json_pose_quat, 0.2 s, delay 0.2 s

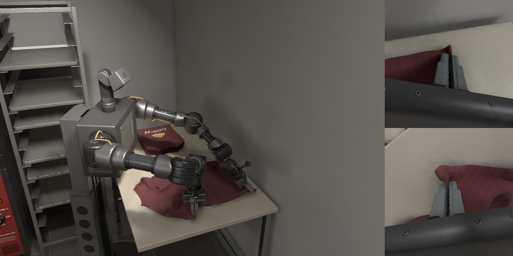R 475 -129 33, 0 0 -100, -99 -17 0, 5. L 779 97 24, 67 3 -75, 4 -100 0, 4. Base. Camera 552 -1363 1079, -7 90 -43, 100 8 1
{"right": {"position": [0.475, -0.129, 0.033], "rotation": [0.001, -0.766, 0.643, 0.002], "gripper": 0.005}, "left": {"position": [0.779, 0.097, 0.024], "rotation": [0.007, -0.934, -0.018, -0.357], "gripper": 0.004}, "base": [0.000, 0.000, 0.000]}

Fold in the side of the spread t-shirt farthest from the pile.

{"right": {"position": [0.476, -0.151, 0.040], "rotation": [-0.002, -0.663, 0.748, 0.003], "gripper": 0.006}, "left": {"position": [0.780, 0.095, 0.028], "rotation": [0.007, -0.934, -0.018, -0.356], "gripper": 0.006}}
